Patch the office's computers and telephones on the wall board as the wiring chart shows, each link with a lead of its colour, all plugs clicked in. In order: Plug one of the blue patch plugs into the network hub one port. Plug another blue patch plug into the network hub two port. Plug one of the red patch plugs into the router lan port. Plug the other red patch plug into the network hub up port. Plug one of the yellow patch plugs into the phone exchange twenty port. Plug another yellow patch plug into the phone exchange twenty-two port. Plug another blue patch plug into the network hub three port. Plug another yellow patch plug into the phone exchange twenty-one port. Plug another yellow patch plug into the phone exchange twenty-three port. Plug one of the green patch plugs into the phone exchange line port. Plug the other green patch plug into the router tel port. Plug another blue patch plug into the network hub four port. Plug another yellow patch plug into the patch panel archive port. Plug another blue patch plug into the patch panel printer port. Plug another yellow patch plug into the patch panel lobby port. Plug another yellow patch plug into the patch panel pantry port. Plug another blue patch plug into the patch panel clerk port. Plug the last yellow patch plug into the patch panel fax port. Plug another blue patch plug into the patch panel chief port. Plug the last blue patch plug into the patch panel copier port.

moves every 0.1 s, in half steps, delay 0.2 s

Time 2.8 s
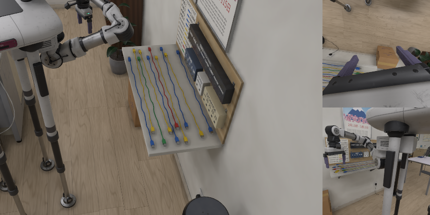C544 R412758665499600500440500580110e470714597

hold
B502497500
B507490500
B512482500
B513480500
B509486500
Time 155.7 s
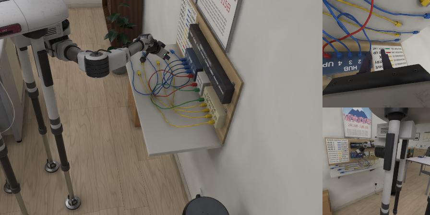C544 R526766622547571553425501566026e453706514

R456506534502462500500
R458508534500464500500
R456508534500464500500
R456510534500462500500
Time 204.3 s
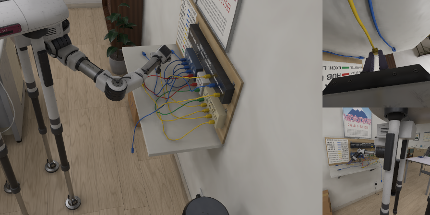C544 R517789646493571570400500490014e469750531

R521436457502536500500e474450458
R524442452502536500500
R525450450500536500500
R525454448500536500500
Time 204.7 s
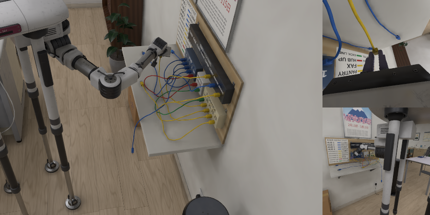C544 R521774637511571570401500515014e464739522

R527458448500536500500e468452467
R527462446500536500500e471450474
R527466446500536500500e472452478
R528466444500536500500
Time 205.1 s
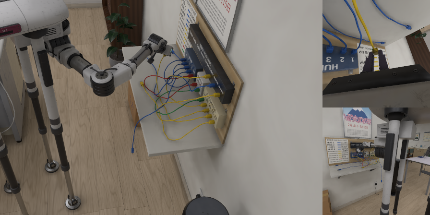C544 R527764626529570565409500541014e458729514

R526466444500536500500
R526468442500536500500
R527468440500536500500e474456489
R527468440500536500500
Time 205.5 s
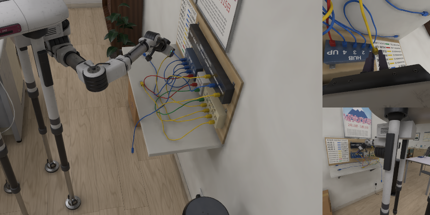C544 R533756614546570555423500564014e452720510

R527468438500536500500
R527468436500536500500
R530466435500536500500e480460498
R531462431498536500500
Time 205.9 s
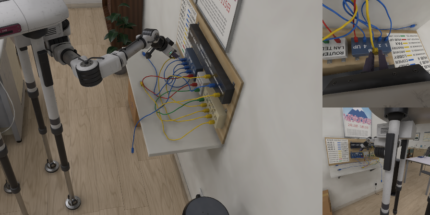C544 R539749601558570541443500582014e446711507

R535458428500536500500
R542458427500534500500e493472505
R550466437500524500500e502480509
R555472450500512500500e514490513
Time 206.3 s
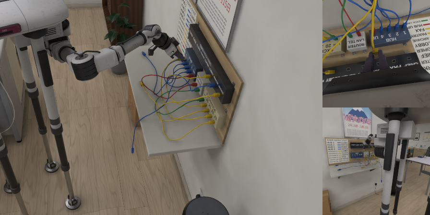C544 R546741585567570524467499594014e442704507

R550482467
R539490481
R520496490
hold
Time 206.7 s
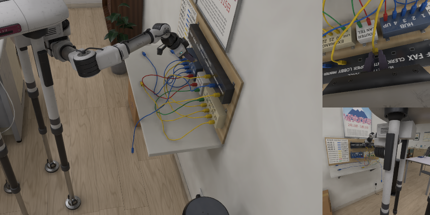C544 R557736576569571518475499597014e444702509

R500500500
hold
hold
hold
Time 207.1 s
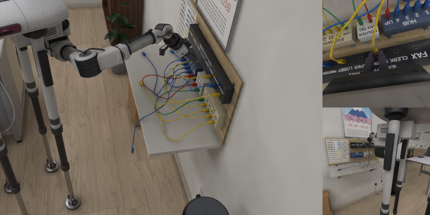C544 R559735575569570518475500597014e446702510

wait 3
R504498501500502502500
R507496504
R509496504
R510498502
R510500502
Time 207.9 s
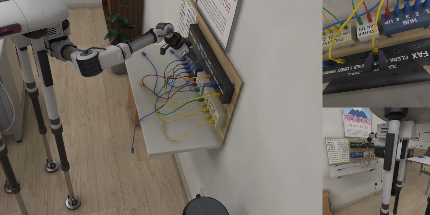C544 R560735575568571517476500597014e447702511

R512500502
R512500502
R510500502
R512500502
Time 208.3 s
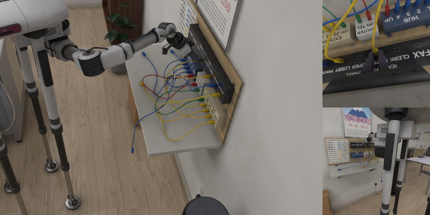C544 R562735576568571517476500597014e449703512

R514500503
R514500503
R516500503
R518500504
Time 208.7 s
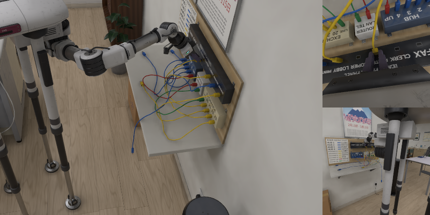C544 R563735576568572517476500597014e450703513

R520500504
hold
R512500502
R508500502
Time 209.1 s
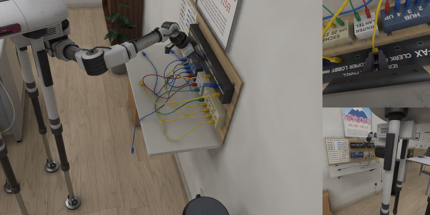C544 R565735577567572517476500597014e452703514

R504500501
R500500500e493494496
R496500499
hold
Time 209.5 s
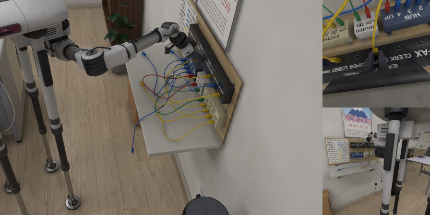C544 R565735577568572517476500597014e451703514

R496500499
hold
hold
R500500500500500500500
hold
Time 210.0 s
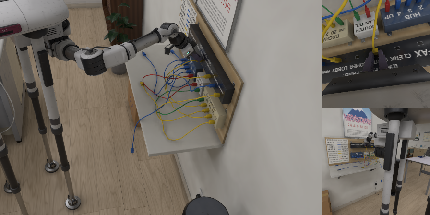C544 R565735577569571517476500597014e451702514

hold
hold
R498500500500500500513
hold
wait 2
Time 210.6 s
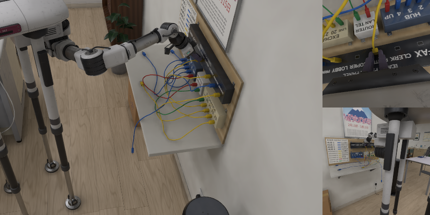C544 R565735577569571517476500597014e451703514

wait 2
R498498500
R484488499
R467478499
R454470517
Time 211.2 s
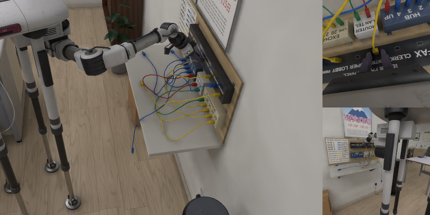C544 R564735577569571517476500597027e450702513

R446470542500498502500e493496496
R455482572498492502500e513506507
R468496596500484500500e527502520
R476502607500478500500e533498527
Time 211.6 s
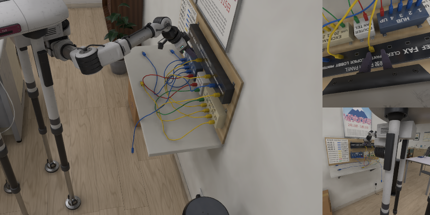C544 R555729581568571517476500597027e447700511

R480502610500474500500e538502532
R482504609500470500500e542508535
R482506609500468500503e543512537
R482508609500468500500e545514540
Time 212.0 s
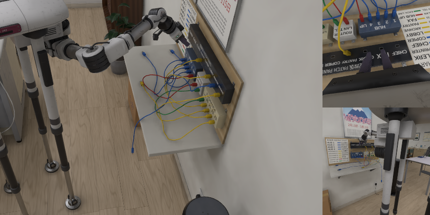C544 R549729602565571527462500592027e453700517

R484512607500466500505e545518542
R484520607502464500500e546524546
R485526605502464500507e545528548
R485530603500466500500e544530552
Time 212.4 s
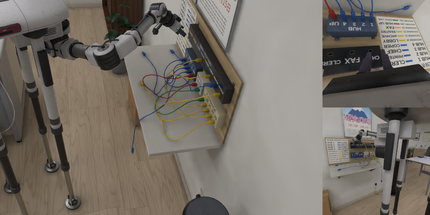C544 R545730626557571542440501580027e463703526

R486540599500466500500e544540554
R487552593502464500500e541548551
R489562585502464500503
R491572576500466500500
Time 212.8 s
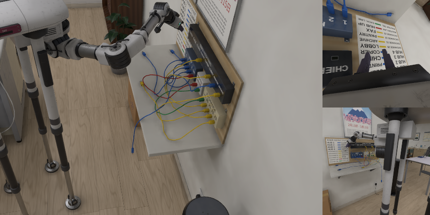C544 R542738649544571555422500562034e473710537

R492580568500468500500
R494586558500468498500e520566541
R496590550502470498500e515564538
R497594544502472500500e514564544
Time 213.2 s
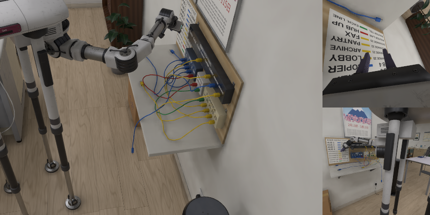C544 R539753666528571564408500540037e480723548

R500596539500476500500e510564543
R504592531500482500500e505558538
R505586526500490500500e501552533
R506570520e499538524
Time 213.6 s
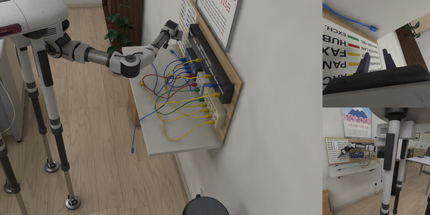C544 R538773676513571569402500519037e483737557

R507550514
R505524505
R502508500
hold
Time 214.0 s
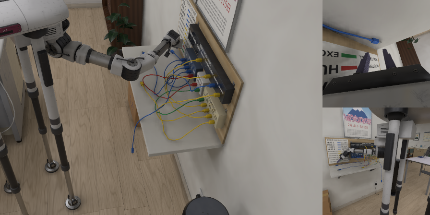C544 R539789680510571570401500515037e483746563

hold
R500508508
R499518516500498498500
R498528518
R501532515
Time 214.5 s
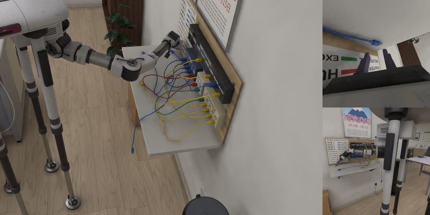C544 R540790681510571570401500515037e483747564

R502530509
R499522504
R500512500
hold
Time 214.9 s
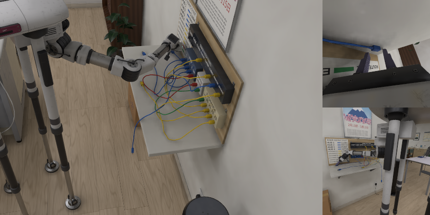C544 R539797684510571570401500514037e483751567

hold
R500500500500500500462
hold
hold
hold
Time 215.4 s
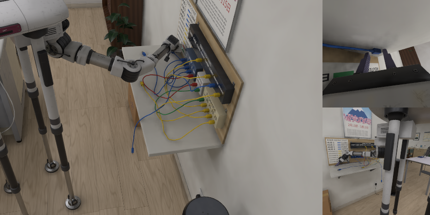C544 R539798684510571570401501514037e483752568

hold
hold
hold
hold
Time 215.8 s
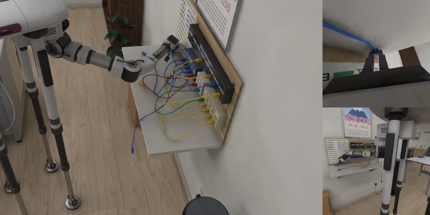C544 R539798684510571570401501514014e483752568

hold
R494482499e502488492
R491460494e504470482
R489434482500508500500
R492418468500516500500
R496412452500524502500
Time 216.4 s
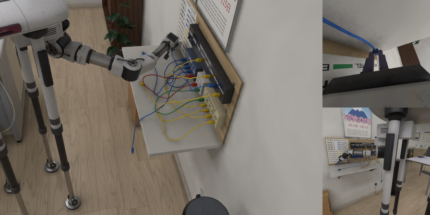C544 R538793683511571570401501515014e483749566

R500416439500530502500e489436434
R505424425500534500500e483432431
R507432418500536500500e476440428
R506440411500538500500e470446428
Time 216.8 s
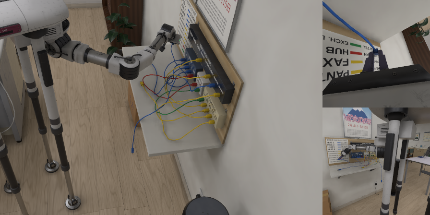C544 R538774672524571566406500534014e482737554

R506448409500538502500e468452436
R506454409500538502500e465458440
R506456409500538500500e464458446
R507460406500538500500e462462447
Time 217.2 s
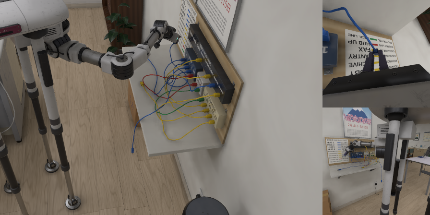C544 R540761652542571557419500559014e476725539

R507460404500538502500e461466451
R506462403500538502500e460468455
R504462401500538500500e457466459
R505460397498538500500e454464458
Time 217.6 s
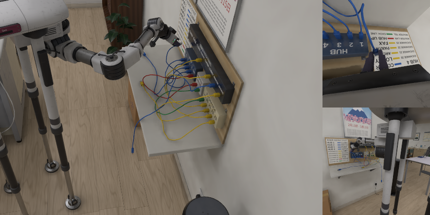C544 R541752632556571543439499579014e468716527

R505460395498536502500e455468462
R509458396500534502500e456470466
R515458399500530500500e457476469
R530462412500520500500e469484479
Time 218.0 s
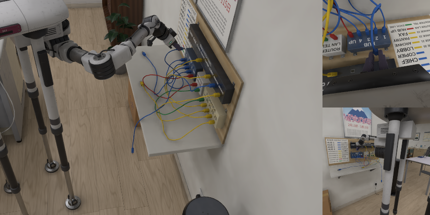C544 R543744609565571526463500593014e458709518

R543470431500510500500e486492491
R546480456
R539490477
R522496490
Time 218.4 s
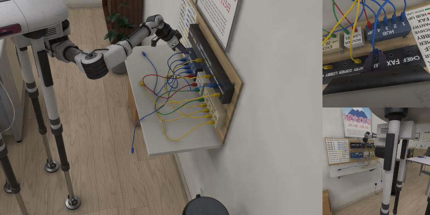C544 R550736592568571518476499597014e451706513

hold
hold
hold
hold
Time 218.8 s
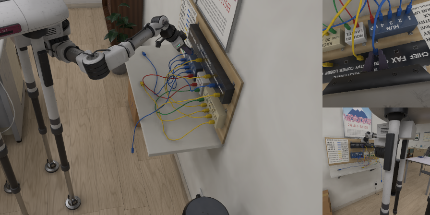C544 R554735590568571518476500597014e452707514

R504500503
R507500504
R509500504
R509500504
R509498504
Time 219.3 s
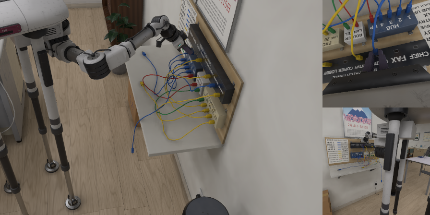C544 R555735590568571517476500597014e453707514

R510498502
R510500502
R510500502
R512500502
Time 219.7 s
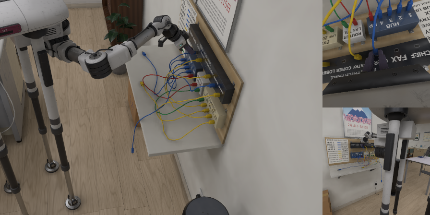C544 R557735591568571517476500597014e455707515

R514500503
R514500503
R513500505
R517502506
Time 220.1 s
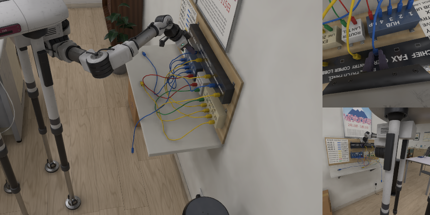C544 R558735591568572517476500597014e456707516

R520502504
R518502504501500496500e503496505
Re503494505
R512500502
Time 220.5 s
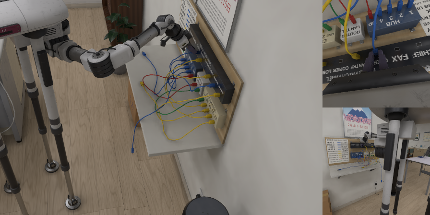C544 R559735592567572517476500597014e457707518

R508500502
R504500501
R500500500
R498500500
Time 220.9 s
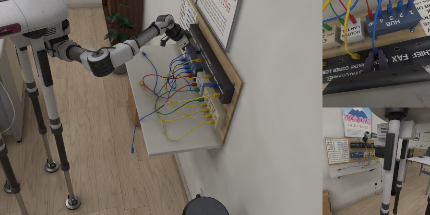C544 R559735592568572517476500597014e457706518

hold
R498500500
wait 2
R498500500500500500513
hold
